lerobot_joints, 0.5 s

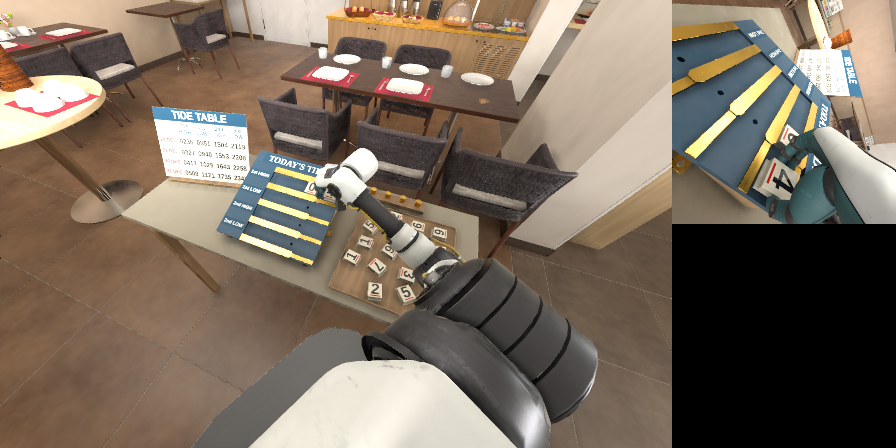R joints 9 38 110 31 -71 -25, 502 -412 136, 20 -37 -91, 88 48 0, 35, tips 15 22 124, 24 72 125, 7 72 125, -10 43 56, -22 42 51. Torso joints 359. Base. Head -40 50. Camera 64 -55 674, 47 -41 -78, -64 -77 2
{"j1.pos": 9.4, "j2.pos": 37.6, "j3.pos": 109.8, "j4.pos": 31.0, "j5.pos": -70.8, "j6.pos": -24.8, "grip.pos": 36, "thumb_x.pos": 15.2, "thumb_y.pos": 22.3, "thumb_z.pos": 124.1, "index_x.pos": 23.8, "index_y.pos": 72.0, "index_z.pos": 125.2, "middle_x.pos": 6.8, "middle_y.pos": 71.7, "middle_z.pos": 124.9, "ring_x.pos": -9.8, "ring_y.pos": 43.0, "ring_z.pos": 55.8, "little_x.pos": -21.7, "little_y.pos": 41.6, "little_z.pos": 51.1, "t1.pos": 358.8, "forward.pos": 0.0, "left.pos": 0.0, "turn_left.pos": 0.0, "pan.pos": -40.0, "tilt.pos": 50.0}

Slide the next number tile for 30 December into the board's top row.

{"j1.pos": 11.8, "j2.pos": 38.0, "j3.pos": 106.6, "j4.pos": 36.3, "j5.pos": -72.2, "j6.pos": -24.9, "grip.pos": 21, "thumb_x.pos": 17.2, "thumb_y.pos": 43.4, "thumb_z.pos": 118.5, "index_x.pos": 22.6, "index_y.pos": 61.3, "index_z.pos": 123.1, "middle_x.pos": 6.2, "middle_y.pos": 60.2, "middle_z.pos": 121.2, "ring_x.pos": -10.0, "ring_y.pos": 43.3, "ring_z.pos": 55.5, "little_x.pos": -21.3, "little_y.pos": 41.6, "little_z.pos": 51.1, "t1.pos": 358.8, "forward.pos": 0.0, "left.pos": 0.1, "turn_left.pos": 0.0, "pan.pos": -39.8, "tilt.pos": 49.9}
